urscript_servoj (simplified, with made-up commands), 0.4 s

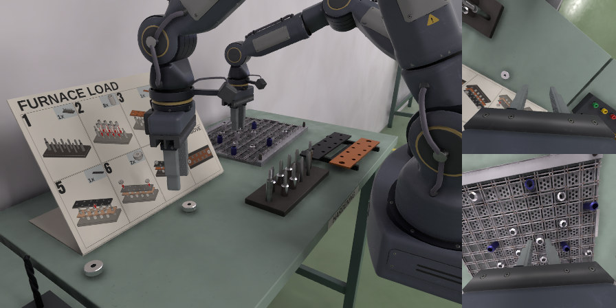R joints 8 63 12 54 -33 67 17, 641 -236 55, 0 1 -100, 9 100 1, 25. L joints -21 30 -38 100 -2 51 12, 459 291 146, 0 0 -100, -40 92 0, 44. Torso joints 572. Base. Camera 100 716 418, 47 -79 -39, -86 -51 -1
right: servoj([0.1419, 1.0982, 0.2035, 0.9372, -0.5770, 1.1644, 0.2887])
right: rq_move(197)
left: servoj([-0.3596, 0.5279, -0.6583, 1.7468, -0.0307, 0.8832, 0.2096])
left: rq_move(153)
set_torso([0.572])
set_base([0.000, 0.000, 0.0000])

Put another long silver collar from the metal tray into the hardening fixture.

right: servoj([0.1479, 1.1261, 0.2059, 0.9332, -0.5883, 1.1421, 0.2957])
left: servoj([-0.3604, 0.5272, -0.6586, 1.7460, -0.0311, 0.8849, 0.2101])
